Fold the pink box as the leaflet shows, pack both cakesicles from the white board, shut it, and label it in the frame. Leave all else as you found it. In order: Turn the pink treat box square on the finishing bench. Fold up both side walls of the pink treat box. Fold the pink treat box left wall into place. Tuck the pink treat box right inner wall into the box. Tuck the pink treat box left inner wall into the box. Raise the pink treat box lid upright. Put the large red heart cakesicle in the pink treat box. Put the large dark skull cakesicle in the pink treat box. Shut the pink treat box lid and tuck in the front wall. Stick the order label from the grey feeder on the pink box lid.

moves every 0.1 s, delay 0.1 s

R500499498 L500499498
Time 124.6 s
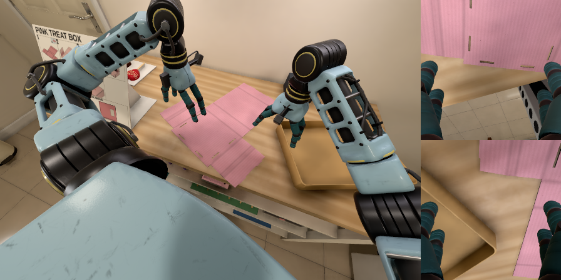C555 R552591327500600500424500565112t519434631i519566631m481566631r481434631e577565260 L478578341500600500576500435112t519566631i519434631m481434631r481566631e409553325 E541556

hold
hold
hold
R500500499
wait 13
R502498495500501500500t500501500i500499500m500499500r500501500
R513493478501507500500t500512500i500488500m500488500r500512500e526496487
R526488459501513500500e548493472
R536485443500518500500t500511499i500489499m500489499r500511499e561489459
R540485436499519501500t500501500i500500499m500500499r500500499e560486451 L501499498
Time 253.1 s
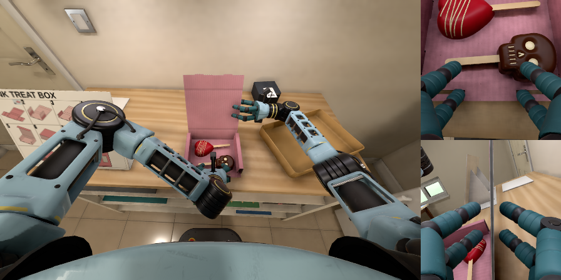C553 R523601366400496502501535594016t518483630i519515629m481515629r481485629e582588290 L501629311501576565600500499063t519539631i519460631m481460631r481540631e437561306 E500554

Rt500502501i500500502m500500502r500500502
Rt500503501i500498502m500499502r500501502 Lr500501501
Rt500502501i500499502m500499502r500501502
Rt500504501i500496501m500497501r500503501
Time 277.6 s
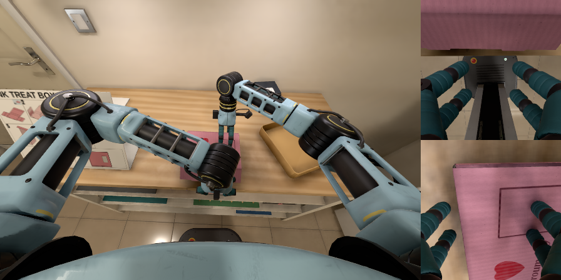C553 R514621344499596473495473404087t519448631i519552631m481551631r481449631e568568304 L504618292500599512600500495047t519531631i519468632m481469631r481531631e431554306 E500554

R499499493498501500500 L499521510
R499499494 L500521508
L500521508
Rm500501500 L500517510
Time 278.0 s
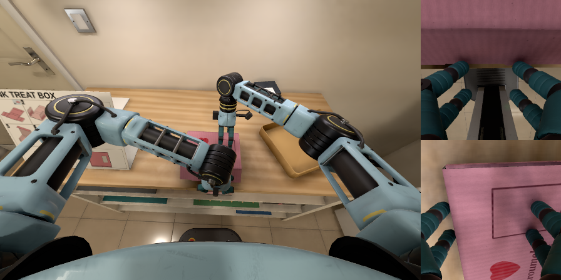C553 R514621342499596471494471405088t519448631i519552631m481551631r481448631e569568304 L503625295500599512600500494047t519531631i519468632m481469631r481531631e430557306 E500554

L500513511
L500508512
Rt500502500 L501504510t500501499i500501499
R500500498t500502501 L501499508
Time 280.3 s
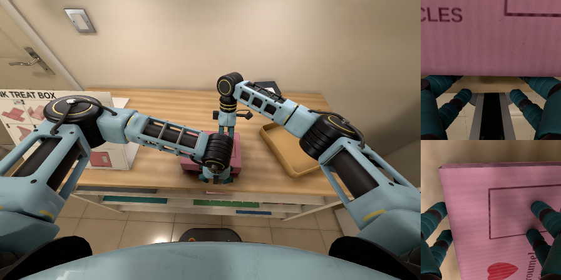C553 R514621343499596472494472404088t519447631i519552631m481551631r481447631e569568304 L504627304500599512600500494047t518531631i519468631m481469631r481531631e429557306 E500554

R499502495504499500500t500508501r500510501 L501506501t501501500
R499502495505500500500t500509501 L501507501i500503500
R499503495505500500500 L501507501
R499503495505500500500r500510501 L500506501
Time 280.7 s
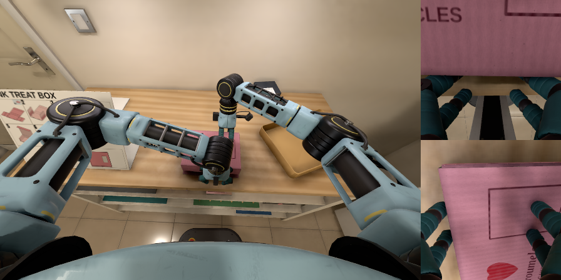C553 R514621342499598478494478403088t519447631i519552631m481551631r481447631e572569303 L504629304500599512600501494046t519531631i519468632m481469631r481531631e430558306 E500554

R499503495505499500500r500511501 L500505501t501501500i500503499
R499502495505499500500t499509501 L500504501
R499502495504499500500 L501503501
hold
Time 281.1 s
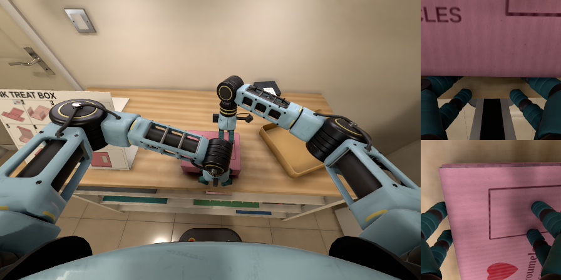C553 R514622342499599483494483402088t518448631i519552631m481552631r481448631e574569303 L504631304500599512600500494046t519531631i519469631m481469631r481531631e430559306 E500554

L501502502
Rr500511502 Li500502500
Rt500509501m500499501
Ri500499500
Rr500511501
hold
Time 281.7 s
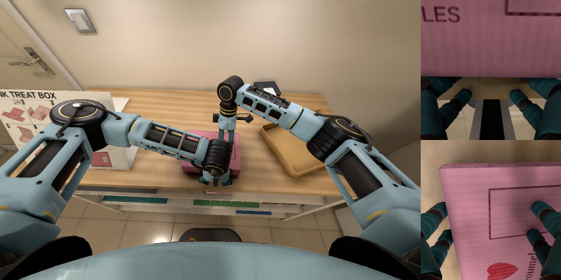C553 R514622342499599483494483402087t518448631i519552631m481552631r481448631e574569303 L504631304501599512600500494046t519531631i519469631m481469631r481531631e430559306 E500554

Ri500499501 L500501501i500501500
L500501498
L500501494
R499502498501500500500i500498501 L499500487
R500501501500500500500m500498501 L499497481500500500500
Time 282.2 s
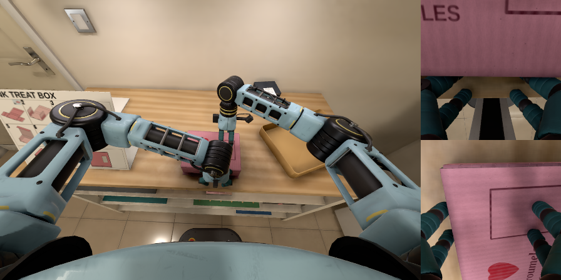C553 R514622342499598482494482402087t518451632i519554631m481554631r481450632e574569303 L504631302501599512600500494046t519531631i519470631m481469631r481531631e430559305 E500554

R500497504499500500500t500506500m500496501r500509500 L499484477t500501501e500490502
R500491506t500504500i500494501r500506500 L498468476t499500500i500499500e501485502
R500479505t500501500i500494501m500494501 L498451479t499499500e499476503
R502468503t500496500i500498500m500498500r500499500e500484505 L498445482
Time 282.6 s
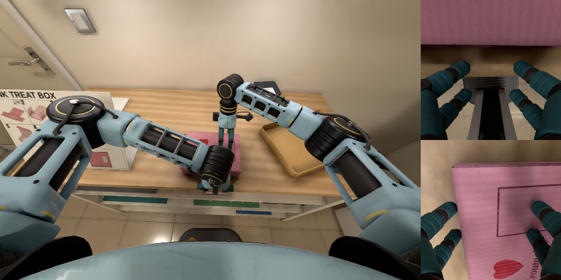C553 R514619344499598481494481402078t518456632i519550632m481551632r481457632e572568304 L503622295501599513600500494046t519532631i519469631m481469631r481531631e430555306 E500554

R510464500503500499500t500494499i500501499m500500499r500493499 L499458487
R519465498507500499500t500494499m500502499r500492499 L500477493
R526468496509500499500
R527471496509500500500i500501500m500501500r500496500
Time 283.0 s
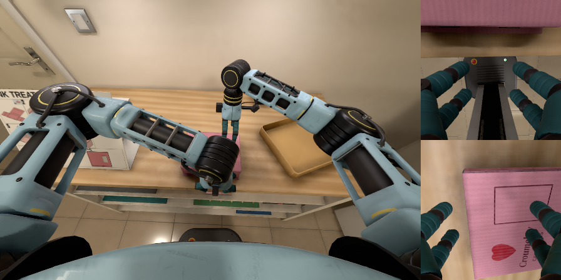C553 R519608344499599488494488401085t518449631i519551631m481551631r481451631e579563303 L503612292501599513600500494046t518531631i519469631m481469631r481531631e430550307 E500554

R520479497506500500500
hold
hold
R500499499500500499500
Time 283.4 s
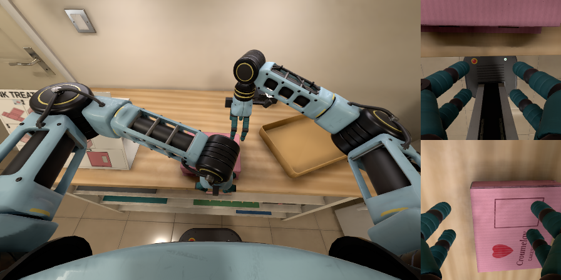C553 R524602344499600493494493400087t518449631i519552631m481552631r481448631e584561302 L503612292501599512600500494046t518531631i519469631m481469631r481531631e430550307 E500554

hold
hold
R520496511501500500500t500513500i500488500m500488500r500511500 L497482503t500495500i500505500m500505500r500495500
R540492523504499500500r500512500 L492466509500497500500
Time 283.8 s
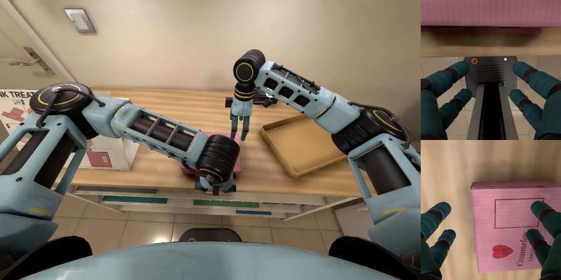C553 R525602344500600493494493400081t518452631i519549631m481549631r481450631e585561302 L503611292501599512600500494044t518530631i519470631m481470631r481530631e430549306 E500554

R557488530514498501500t500512500i500488500m500489500r500511500 L483463523497485499500t500495500i500505500m500506500r500495500
R563487529525497501500t500512500i500488500m500489500r500511500 L474472535493471498500t500494500i500505500m500506500r500495500
R563490529533496501500t500510500i500488500m500488500r500512500 L466483546490458498500t500494500i500505500m500506500r500495500
R560496531536496500500t500505500i500494500m500490500r500511500 L462489551489450499500t500494500i500505500m500506500r500495500
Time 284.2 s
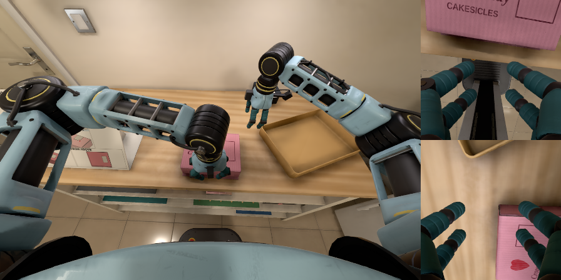C553 R545599356498599516497516401049t518468631i519534631m481535631r481465631e599559293 L495600303500600506598498521030t518523631i519476631m481477631r481524631e419546304 E500554

R555503537536496500500t500503500i500495500m500495500r500505500 L460492554488446501500t500494500i500505500m500506500r500495500
R551510543537496500500t500502500i500496499m500497499r500503499 L459494555488445503500t500494500i500505500m500506500r500495500
R548514549537496499500t500508499i500488498m500490498r500510498 L459494556488445505500t500494500i500505500m500506500r500495500
R546517551537497499500t500503499i500496499m500495499r500505499e517509474 L459494556488445507500t500494500i500505500m500506500r500495500
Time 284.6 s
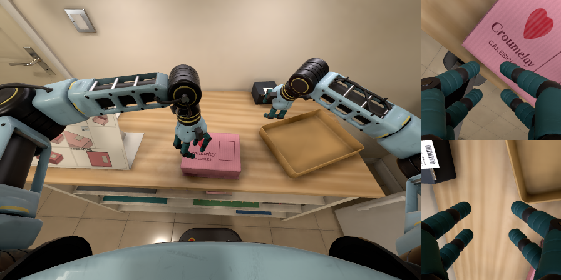C553 R563601371496583555501555417038t518473631i519527631m481527631r481472631e612561280 L482598321499600490566508575017t518515631i519482631m481484631r481518631e410547301 E500554

R545518552534497499500t500499500i500501500m500501500r500499500 L459494556489446509500t500494500i500505500m500506500r500495500
R543518549529498499500i500504501m500504501r500496501 L461494552490449511500t500494500i500505500m500506500r500495500
R530513533519498499500 L472496536493464509500t500494500i500505500m500506500r500495500
R516507516 Lt500494500i500505500m500506500r500495500
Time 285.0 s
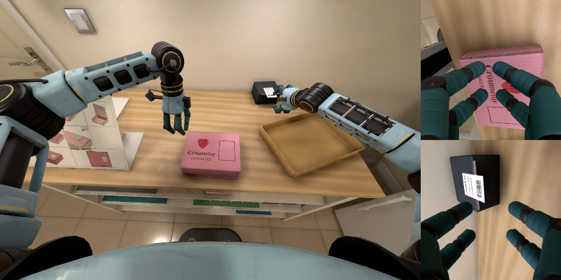C553 R577606388494560579504580440039t518472631i519527631m481528631r481472631e614564276 L469596338499597476512524596004t518508631i519488631m481491631r481513631e411546301 E500554

Li500505500m500505500r500495500
R500500499502501500500 Li500505500r500495500
L499499499i500505500r500495500
Lt500497498i500504498m500505498r500496498
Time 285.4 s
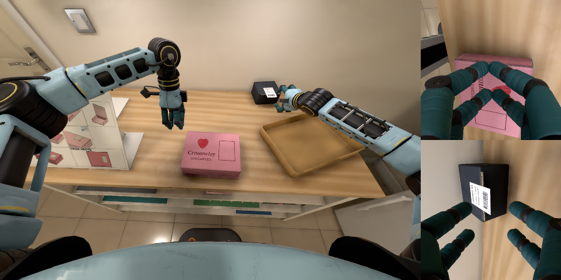C553 R579606390495557582504582443039t518472631i519528631m481528631r481472631e614565276 L468596340498597476507524597000t518505632i519491632m481494632r481508632e412545301 E500554

Li500504498r500496498
Li500504498r500496498
R499500501 Lt500496498i500506497m500506497r500495497
R497511513500499500500 Li500506498r500495498
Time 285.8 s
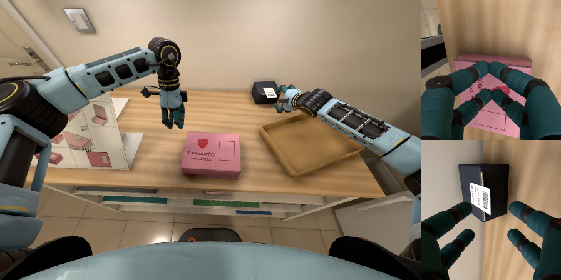C553 R579607390495557582504582443039t518472631i519528631m481528631r481472631e614565276 L468596340498597476507524597000t518504631i519492631m481495631r481508631e412545301 E500554

R495524527500498500500t500504500i500496500m500496500r500504500
R494526535t500505499i500491498m500491498r500509498
R495519534t500503500i500497500m500497500r500503500 Lt500497499i500505498
R496510530t500507498i500489497m500489497r500511497
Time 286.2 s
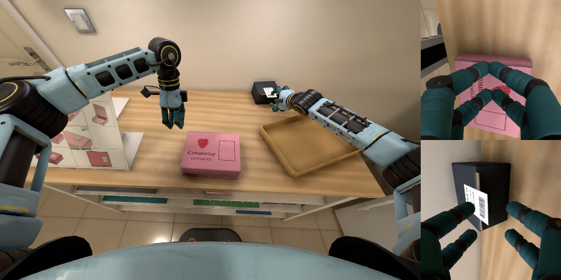C553 R577614400493558581504582442030t518476630i519522630m481523630r481477630e606569284 L468596340498597476507524597000t518504631i519492631m481496631r481508631e412545301 E500554

R497506526t500499501i500502501m500502501r500498501
R498503518t500498501 Lm500505498r500495498
Li500504498
hold
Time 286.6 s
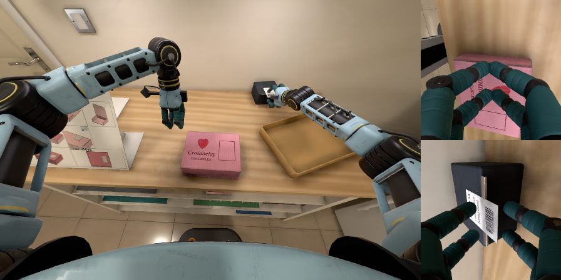C553 R577616408493558581505582443031t518476631i519523631m481523631r481477631e600569289 L468596340498597476507524597000t518504631i519492631m481496631r481508631e412545301 E500554

Rt500505500i500495500m500495500r500505500
R499499499i500495500m500495500 Lt500498499r500496498
Rt500505500i500495500m500495500r500505500 Lm500504498
Rt500505500i500495500m500495500r500505500
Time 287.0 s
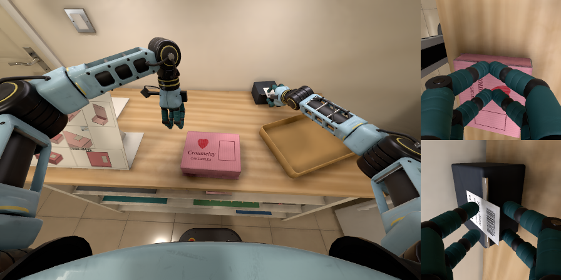C553 R577616408493557582505582443021t518481631i519519631m481519631r481481631e599570290 L468596340498597476507524597000t518505631i519492631m481495631r481508631e412545301 E500554

Rt500505500i500495500m500495500r500505500 Lt500498498
Rt500505500i500495500m500495500r500505500
Rt500505500i500495500m500495500r500505500
Rt500505500i500495500m500495500r500505500
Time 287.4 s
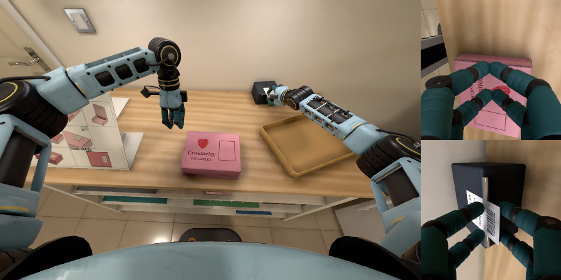C553 R577616408493557582505582443010t518487631i519514631m481514631r481486631e599570290 L468596340498597476507524597000t518505630i519492631m481495631r481508631e412545301 E500554

Rt500505500i500495500m500495500r500505500
Rt500505500i500495500m500495500r500505500
Rt500505500i500495500m500495500r500505500 Li500503498
Rt501500500i500495500m500495500r500505500
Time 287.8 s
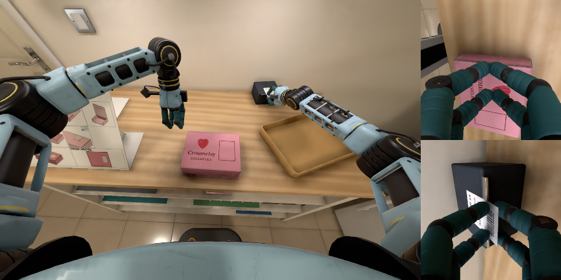C553 R577616408493557582505582443001t518492631i519509631m481509631r481491631e600569290 L468596340498597476507524597000t518505630i519492631m481495631r481508631e412545301 E500554

Rt500504498i500493497m500494497r500507497
Rt500514492i500480488m500480488r500520488
Rt500523486i500470478m500470478r500532477
Rt500525484i500469476m500468476r500535473 Lr500497498
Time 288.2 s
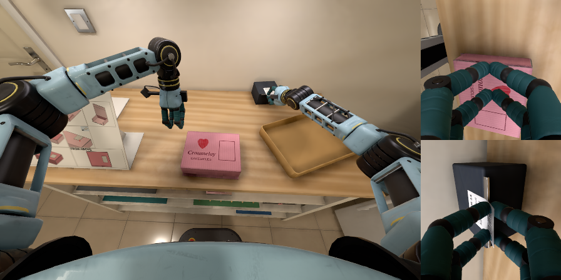C553 R577616408493557582504582443000t519494630i519504630m481505629r481493631e599569290 L468596340498597476507524597000t518505630i519492630m481495631r481508631e412545301 E500554

Rt500523485i500470477m500470477r500534474
Rt500523486i500470478m500470478 Lm500503498
Rr500533475
Lm500503498
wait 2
R500498490
R501494483
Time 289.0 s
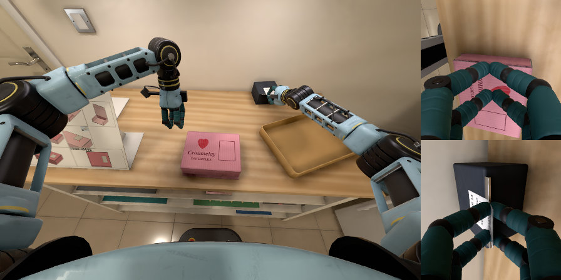C553 R577616408493557582505582443000t519494630i519504629m481504629r481494630e600569290 L468596340498597476507524597000t518505630i519492630m481495630r481508630e412545301 E500554

R501490475
R501486470
R502480468i500469476m500469476
R502479471500499500500
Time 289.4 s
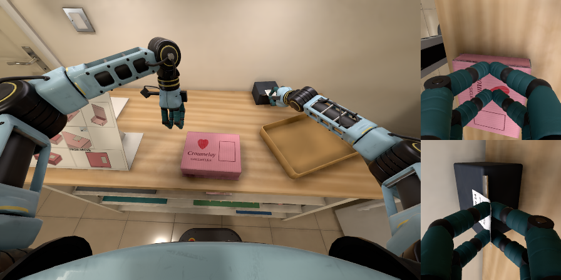C553 R577612400494557582505582443000t519494630i519504629m481504629r481494630e607568284 L468595340498597476507524597000t518505630i519492630m481495630r481508630e412545302 E500554

R501477473
R501477474
R501482480
R500489487
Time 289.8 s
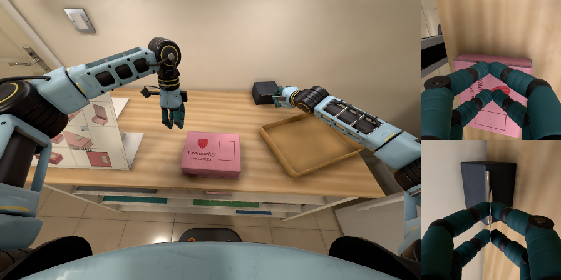C553 R578605392493557582505582443000t519494630i519504629m481504629r481494630e613565276 L468596340498597476507524597000t518505630i519492630m481495630r481508630e412545301 E500554

hold
hold
hold
hold
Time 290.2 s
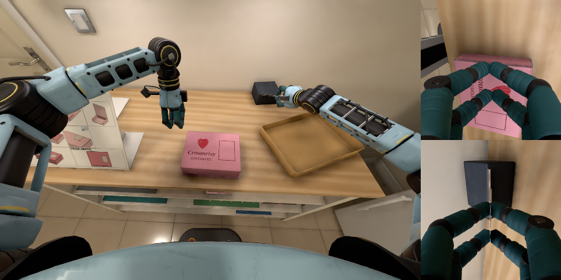C553 R578604391493557582505582443000t519494630i519504629m481504629r481494630e614564276 L468596340498597476507524597000t518505630i519492630m481495630r481508630e412545301 E500554

hold
hold
R499498498
Li500503499
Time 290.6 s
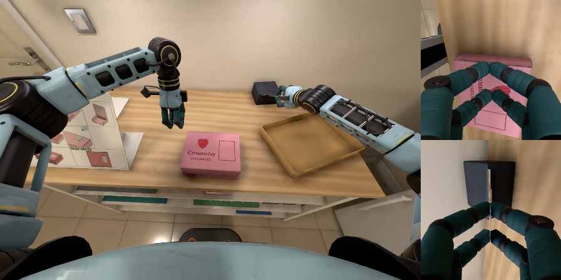C553 R578604390493557582505582443000t519494630i519504629m481504629r481494630e614564276 L468596340498597476507524597000t518505630i519492630m481495630r481508630e412545301 E500554

hold
hold
R483494480498501500500
R467489461495503500500
R455485446493504500500
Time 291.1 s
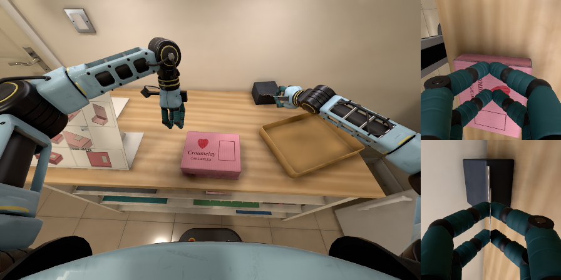C553 R574602385494559580504581441000t519494630i519504629m481504629r481494630e615563274 L468596340498597476507524597000t518505630i519492630m481495630r481508630e412545301 E500554

R452484442493504500500
R452484441493503500500
R452485442492503500500
R451486443492504500500
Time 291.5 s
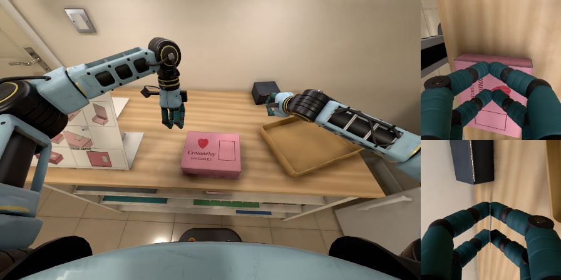C553 R558597366497565576502576435000t519494630i519504629m481504629r481494630e617562273 L468596340498597476507524597000t518505630i519492630m481495630r481508630e412545301 E500554

R449487444492504500500
R445491447492504500500
R442496451492504500500
R438502454492504500500
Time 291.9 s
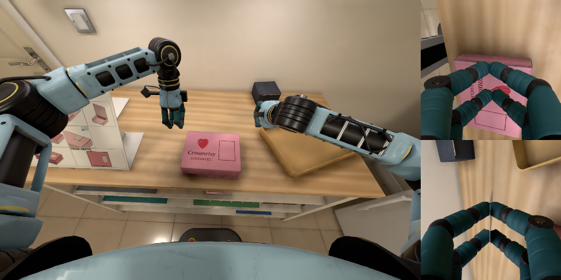C553 R538594346501572569498569428000t519494630i519504629m481504629r481494630e610565281 L468596340498597476507524597000t518505630i519492630m481495630r481508630e412545301 E500554

R437507457492504500500
R438514459492504500500
R442519462493504499500
R460516473
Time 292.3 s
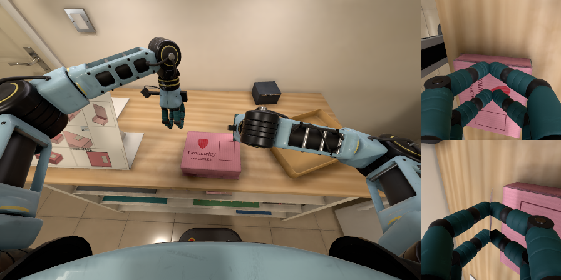C553 R518599332504578563495563422000t519494630i519504629m481504629r481494630e593572294 L468596340498597476507524597000t518505630i519492630m481495630r481508630e413545301 E500554

R479509485
hold
R500500498499500501500
Ri500469477m500470478
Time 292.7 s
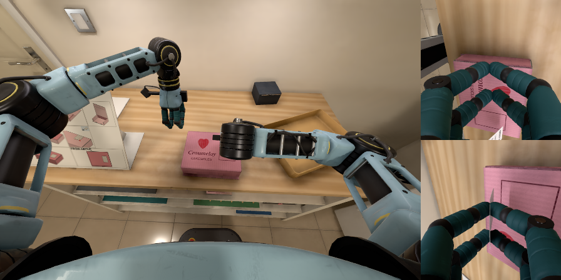C553 R515601330505578562494562422000t519494630i519504629m481504629r481494630e587574296 L468596340498597476507524597000t518505630i519492630m481495630r481508630e413545301 E500554

R500499499
hold
hold
R500500499
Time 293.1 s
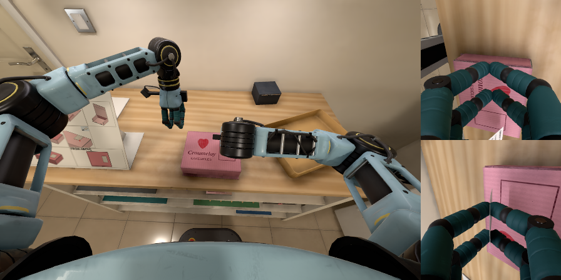C553 R515601330505579561494562421000t519494630i519504629m481504629r481494630e587574296 L468596340498597476507524597000t518505630i519492630m481495630r481508630e413545301 E500554

R501501499
hold
hold
hold
R500505500 L522503502
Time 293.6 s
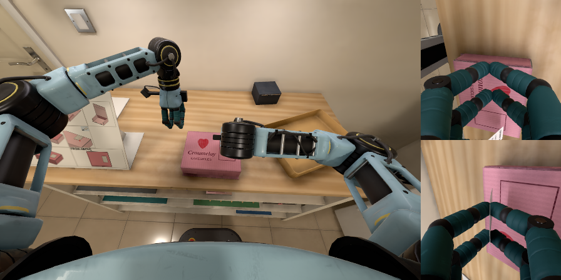C553 R515601330505579561494562421000t519494630i519504629m481504629r481494630e587574296 L468596340498597476507524597000t518505630i519492630m481495630r481508630e412545301 E500554

R500511501 L543506505
R501516502 L561509508
R502517501 L566509509
R501514497 L566509509
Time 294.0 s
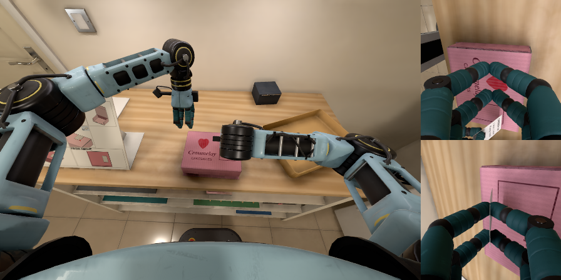C553 R515606331505579561494561421000t519494630i519504629m481504629r481494630e587575295 L485598343498597475507525597000t518505630i519492630m481495630r481508630e428546306 E500554

R500511493 L563509507
R499508490 L549509502
R499508489 L534510497
R498509491 L522510495
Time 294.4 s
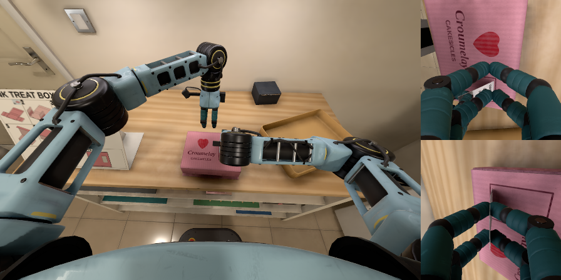C553 R515609329505579561494562421000t519494630i519504629m481504629r481494630e587577294 L501601345498597475507525597000t518505630i519492630m481495630r481508630e446548307 E500554

R498510492 L517510494
R498511492 L516510493
R499511492 L517510493r500497499
R499513492 L517510493
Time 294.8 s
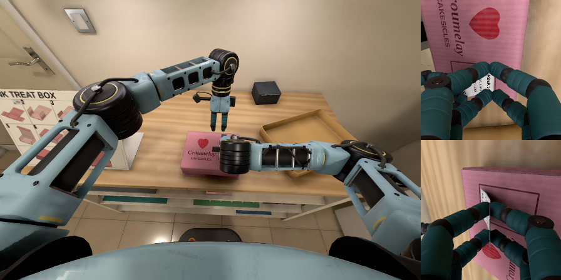C553 R515613326505579561494562421000t519494630i519504629m481504629r481494630e588579293 L509605343498597476507524597000t518505630i519492630m481495630r481508630e451550306 E500554

R499515492 L517509493
R499511494 L516509493
L515509493
L511506494
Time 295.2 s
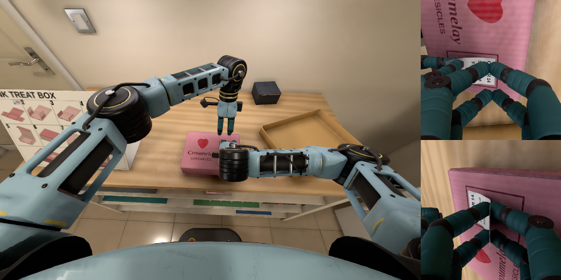C553 R515617324505579561494562422000t519494630i519504629m481504629r481494630e588580292 L514608341498597476507524597000t518505630i519492630m481495630r481508630e456551305 E500554

R500500499
hold
hold
hold
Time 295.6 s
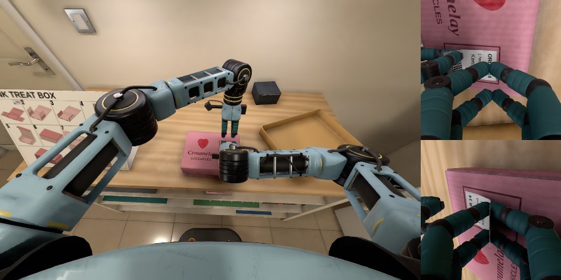C553 R515617324505579561494562421000t519494630i519504629m481504629r481494630e588580292 L516609340498597476507524597000t518505630i519492630m481495630r481508630e458552305 E500554

L498510490506500500500
L498520481511500499500
L497525480510500499500
L497522487
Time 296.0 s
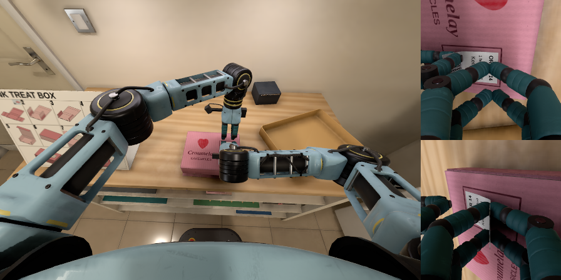C553 R515618323505579561494561421000t519494630i519504629m481504629r481495630e588581292 L516614337498599485507515599000t518505630i519493630m481495630r481508630e451553306 E500554

Rm500469477 L499519491
L500515494t500497499
L501510495t500497499i500500499
L500508495m500502499
